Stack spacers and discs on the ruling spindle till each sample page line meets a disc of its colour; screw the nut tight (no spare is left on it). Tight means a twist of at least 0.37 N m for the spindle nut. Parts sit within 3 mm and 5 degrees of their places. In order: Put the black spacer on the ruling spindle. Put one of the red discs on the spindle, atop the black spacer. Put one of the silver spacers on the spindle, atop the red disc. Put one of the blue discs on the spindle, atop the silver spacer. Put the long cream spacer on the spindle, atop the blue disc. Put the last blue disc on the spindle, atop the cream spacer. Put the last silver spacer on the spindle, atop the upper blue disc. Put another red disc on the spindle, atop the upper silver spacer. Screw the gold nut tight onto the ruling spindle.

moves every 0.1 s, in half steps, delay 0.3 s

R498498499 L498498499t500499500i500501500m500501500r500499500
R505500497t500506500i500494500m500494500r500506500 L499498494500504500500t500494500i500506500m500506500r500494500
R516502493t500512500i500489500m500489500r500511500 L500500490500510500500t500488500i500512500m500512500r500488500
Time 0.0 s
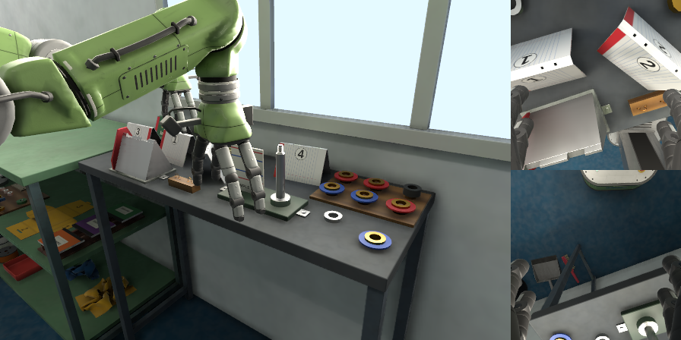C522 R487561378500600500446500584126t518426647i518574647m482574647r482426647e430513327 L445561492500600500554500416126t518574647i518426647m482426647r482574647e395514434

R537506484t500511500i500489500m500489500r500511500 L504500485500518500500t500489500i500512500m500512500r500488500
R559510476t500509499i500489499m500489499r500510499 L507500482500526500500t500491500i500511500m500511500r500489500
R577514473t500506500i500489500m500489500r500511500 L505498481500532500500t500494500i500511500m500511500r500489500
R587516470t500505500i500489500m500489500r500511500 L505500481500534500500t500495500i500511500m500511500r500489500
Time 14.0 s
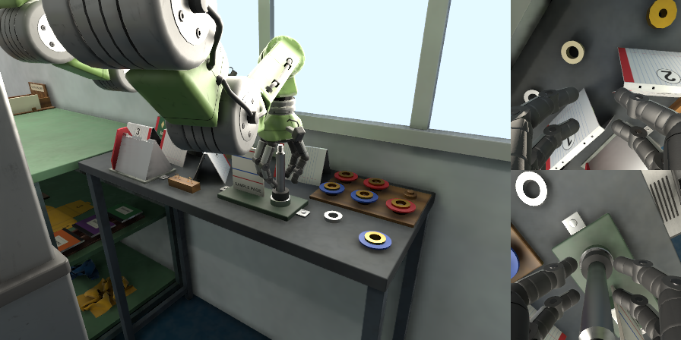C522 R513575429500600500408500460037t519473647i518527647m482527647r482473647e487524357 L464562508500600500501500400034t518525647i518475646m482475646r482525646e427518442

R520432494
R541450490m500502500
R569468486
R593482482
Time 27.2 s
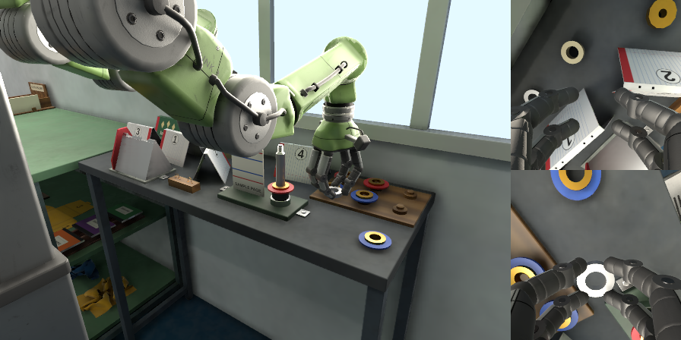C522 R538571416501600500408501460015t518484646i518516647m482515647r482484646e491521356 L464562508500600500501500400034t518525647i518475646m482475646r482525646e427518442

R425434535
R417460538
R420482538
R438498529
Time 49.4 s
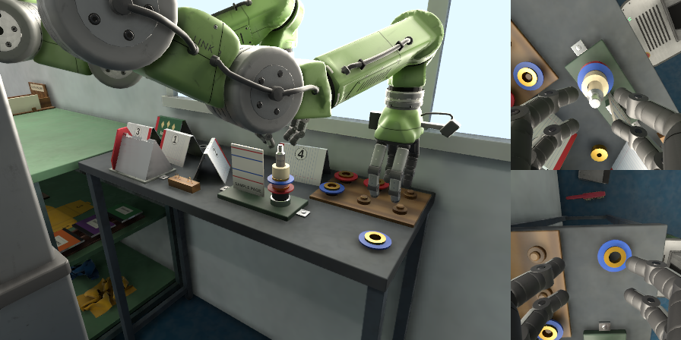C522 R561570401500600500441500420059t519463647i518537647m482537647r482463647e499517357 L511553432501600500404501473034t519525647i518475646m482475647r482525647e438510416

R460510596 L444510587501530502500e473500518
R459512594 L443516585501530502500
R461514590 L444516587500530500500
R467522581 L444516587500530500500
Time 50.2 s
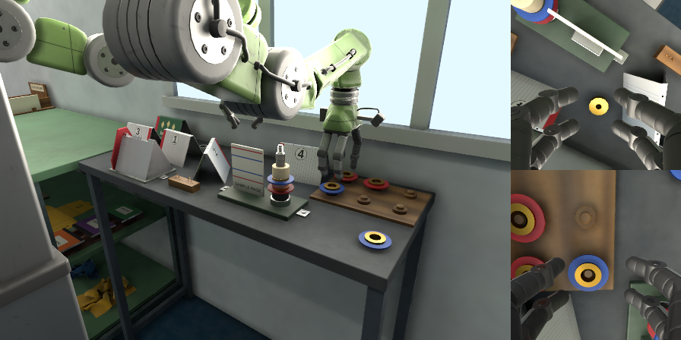C522 R546578440500600499441499420059t519463647i518537647m482537647r482463647e503518376 L490555468500600499401501516034t519525647i518475646m482475647r482525647e429513424

R499502498 L445514584501530502500
L446512586500530500500
L448512585502528499500
L450512581503528501500
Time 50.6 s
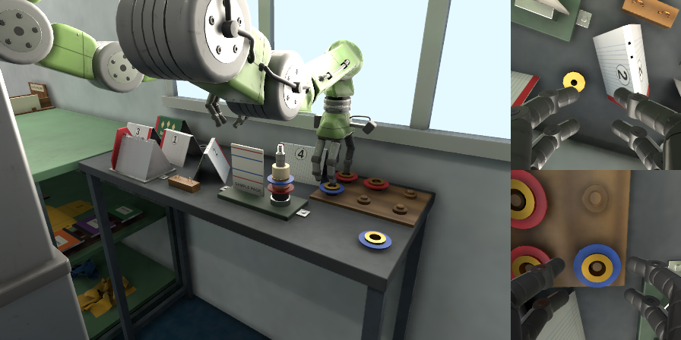C522 R545582442500600500441500420059t519463647i518537647m482537647r482463647e503519377 L477559489500600499408500540034t519525647i518475646m482475647r482525647e428516432

L456508572503526501500
L469502551503518501500
L481500529503510501500
hold
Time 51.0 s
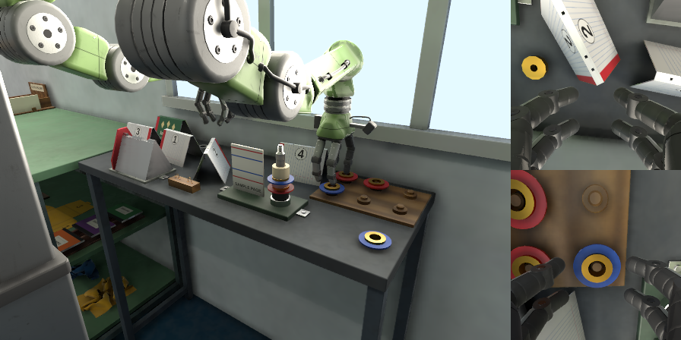C522 R545582442500600500441500420059t519463647i518537647m482537647r482463647e503519377 L467562506500600499418501557034t519525647i518475646m482475647r482525647e428518441

hold
L501496497500500500500
L499498498
hold
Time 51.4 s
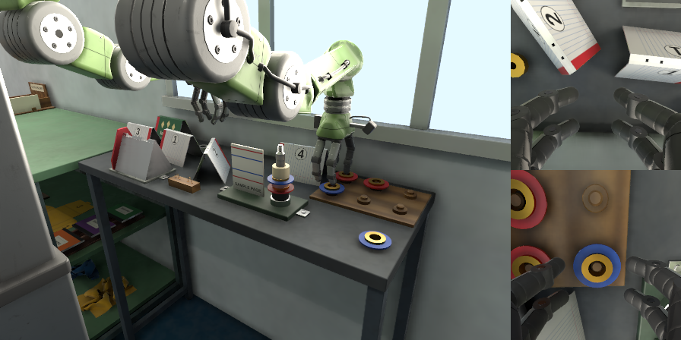C522 R545582442500600500441500420059t519463647i518537647m482537647r482463647e503519377 L465562508500600500419500559034t519525647i518475646m482475647r482525647e428518443

R499502498
R498512497
R498522497
R499530498
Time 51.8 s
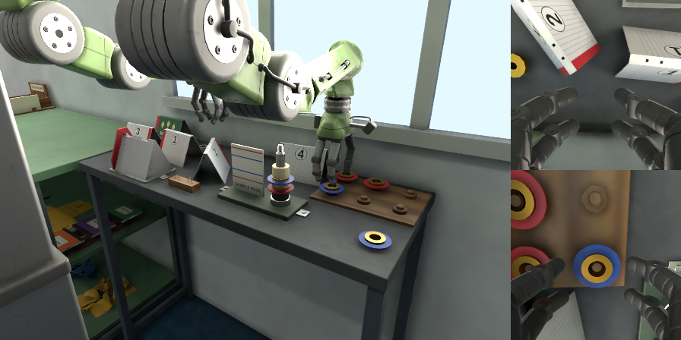C522 R545582442500600500441500420059t519463647i518537647m482537647r482463647e503519377 L465562509500600499419500559034t519525647i518475646m482475647r482525647e428517444

R499532498t499504500i500496500m500496500r500504500
R499528496t499505500i500495500m500495500r500505500
R501518497502502499500t500505500i500495500m500495500r500505500
Rt500505500i500495500m500495500r500505500
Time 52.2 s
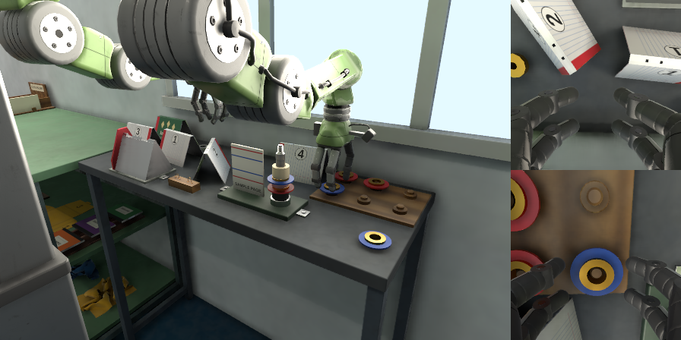C522 R545589442500600500441500420055t519464647i518536647m482536647r482464647e503521377 L465562508500600500419500559034t519525647i518475646m482475647r482525647e428517443

R499500498t500505500i500495500m500494500r500505500
Rt500501500i500499500m500498500r500501500
Rt500504499i500494499m500493499r500506499
Rt500506498i500491498m500491498r500509498
hold
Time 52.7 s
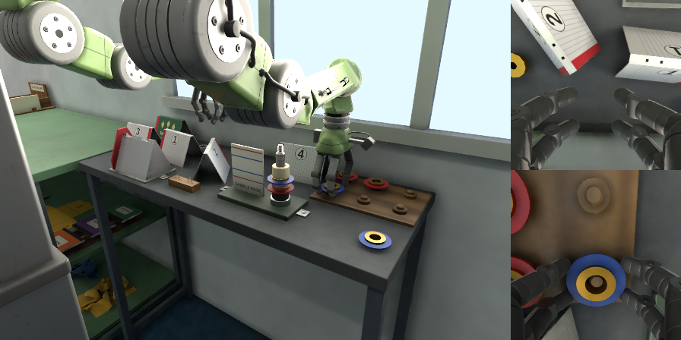C522 R545591442500600500440500420046t519469646i518531646m482531647r482469646e503522377 L465562509500600500419500559034t519525647i518475646m482475647r482525647e428517443

hold
R499490498
R499482498
R499474498
R498466497
R492444496
R487422494
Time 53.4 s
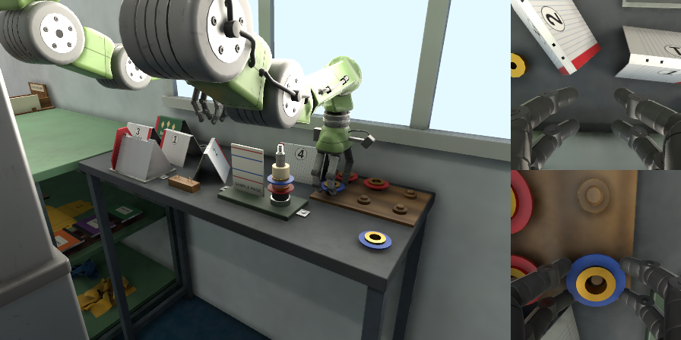C522 R545588442500600500440501420045t519469646i518531646m482531647r482469646e503521376 L465562509500600500419500559034t519525647i518475646m482475647r482525647e428517443

R476408489
R466402484e486460490 Le502512503
R455404482
R445410479
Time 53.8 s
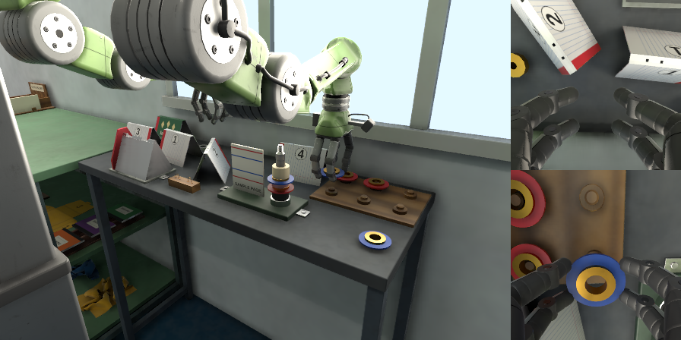C522 R543576441501600501440501420046t519469646i518531646m482531647r482469646e501518375 L465562509500600499419500559034t519525647i518475646m482475647r482525647e428517443

R435428473
R425446470
R416472467
R416494467
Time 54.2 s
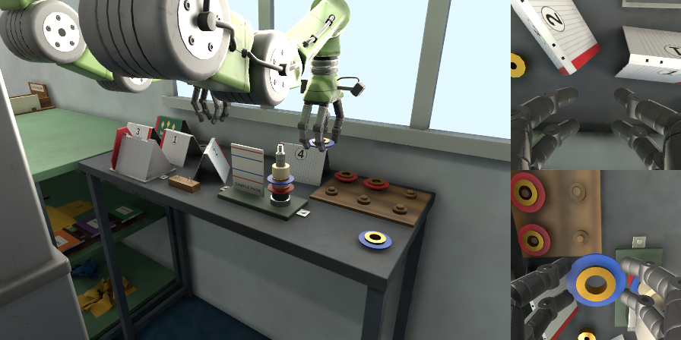C522 R533556437501600501440502420045t519469646i518531646m482531647r482469646e496511369 L465562509500600499419500559034t519525647i518475646m482475647r482525647e428519444

R435506473
R459508484
R480506492
hold
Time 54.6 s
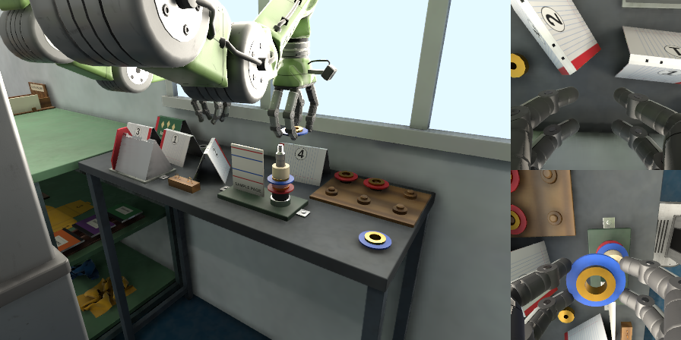C522 R515552430501600501440501420045t519469646i518531646m482531647r482469646e489511360 L465562508500600500419500559034t519525647i518475646m482475647r482525647e428519444

hold
hold
hold
hold
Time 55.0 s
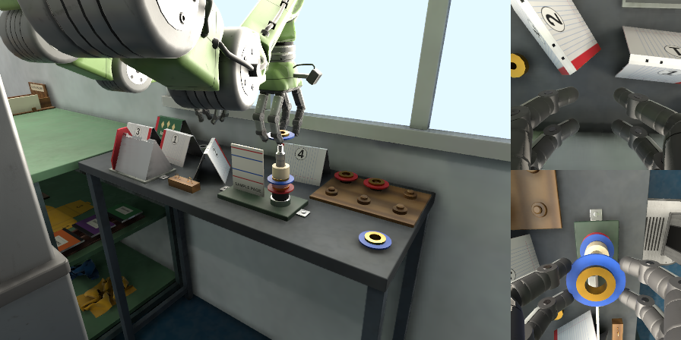C522 R513553430501600500440501420045t519469646i518531646m482531647r482469646e488511359 L465562509500600499419500559034t519525647i518475646m482475647r482525647e428519444

R499498496
R499498496
hold
hold
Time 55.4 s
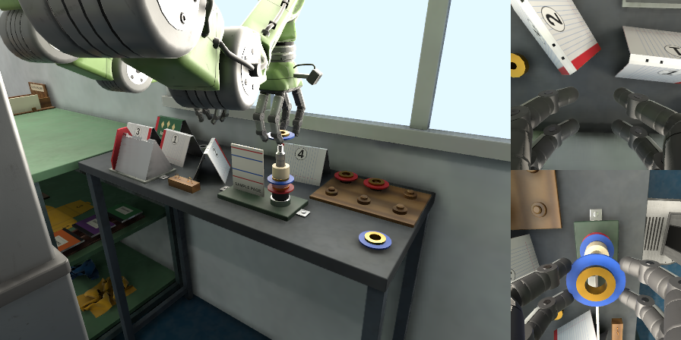C522 R513553429500600500440500420045t519469646i518531646m482531647r482469646e488511359 L465562508500600500419500559034t519525647i518475646m482475647r482525647e428519444

R499510496
R499522496
R499530496
R499536498
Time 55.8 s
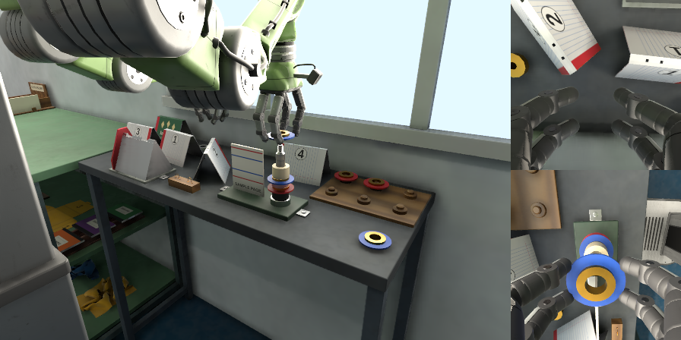C522 R513554429500600500440500420045t519469646i518531646m482531647r482469646e488512359 L465562509500600500419500559034t519525647i518475646m482475647r482525647e428519444

R499540498
R499542498t500504500i500494499m500494499r500507499
R499538498t500501500i500498500m500498500r500502500
R499532498t500499500i500501500m500501500r500499500
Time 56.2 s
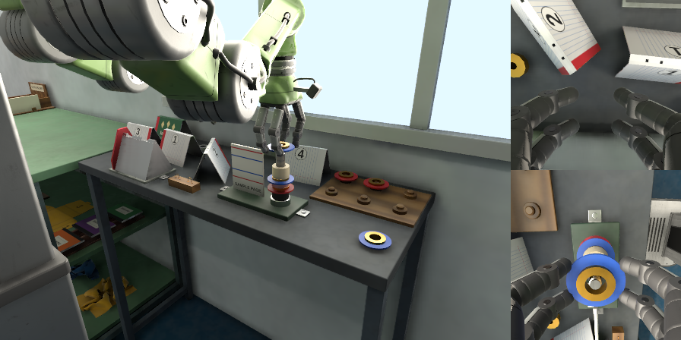C522 R513562429500600500440500420045t519469646i518531646m482531647r482469646e488516358 L465562509500600500419500559034t519525647i518475646m482475647r482525647e428519444

R501518497i500501500m500501500r500499500
Rt500498500i500502500m500502500r500498500
Rt500498500i500502500m500502500r500498500
Rt500495500i500505500m500505500r500495500
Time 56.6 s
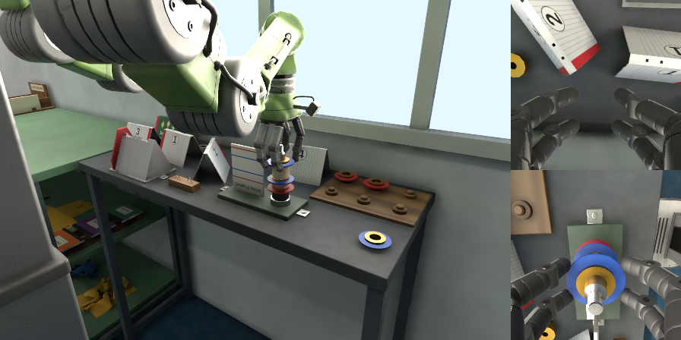C522 R513568429500600500440500420049t519468647i518533647m482533647r482467647e487520357 L465562509500600500419500559034t519525647i518475646m482475647r482525647e428519444

Ri500504500r500496500
Rm500503500
R499496498
R499484498 L494502506502500499500
R498468497 L489508519
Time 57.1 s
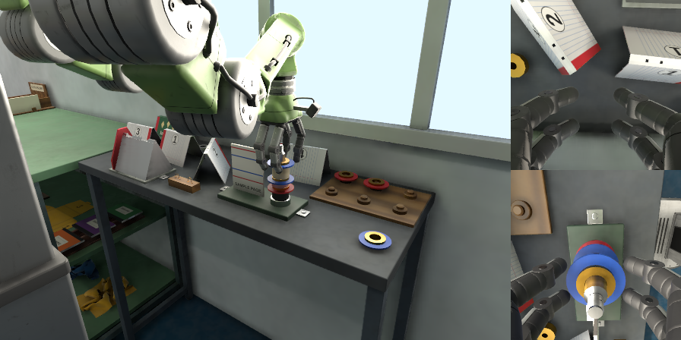C522 R513568429500600500440500420057t519463647i518537647m482537647r482463647e487520357 L465562509500600500419500559034t519525647i518475646m482475647r482525647e428519444

R499450496 L479520538502500499500
R508440495498504501500 L470532553503500498500
R530454483498514501500 L466538565
R552476470500524500500 L463542572
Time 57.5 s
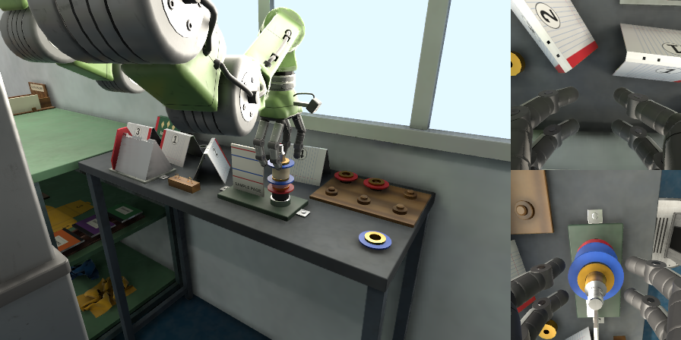C522 R513562429500600501440501420058t519463647i518537647m482538647r482463647e487517358 L463565513500600500419500559034t519525647i518475646m482475647r482525647e427519446

R575498458500530500500 L462544573
R590512448500534500500 L462546570
R597520444499536498500 L469550561504500499500
R598522445499536498500 L474552548
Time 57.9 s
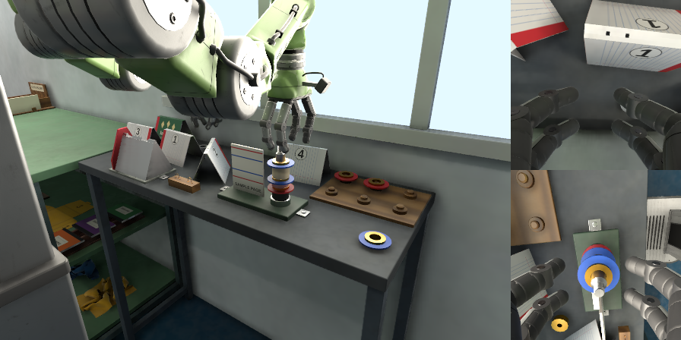C522 R521556425500600501430500428058t519463647i518537647m482538647r482463647e489514357 L456573526501600500419501559034t519525647i518475646m482475647r482525647e426519456

R598524445499536498500 L483544528
R597524444499536498500 L492528510
R597524444499536498500 L498514501
R597526444499536498500
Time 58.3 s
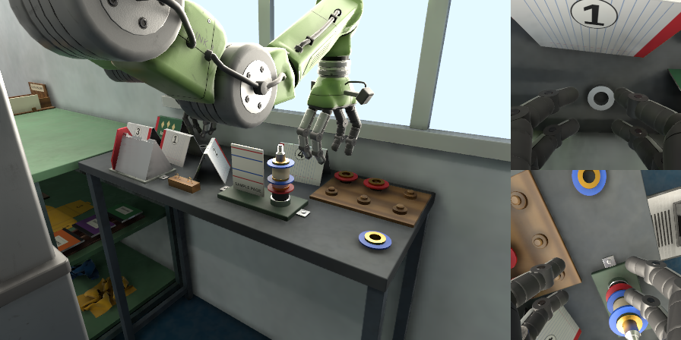C522 R544561412500600500412500452058t519463647i518537647m482538647r482463647e494516357 L450585539502600501419501559034t519525647i518475646m482475647r482525647e425515465

R595526447499536498500
R586524453501534497500
R565518464501526497500
R540512476501518497500
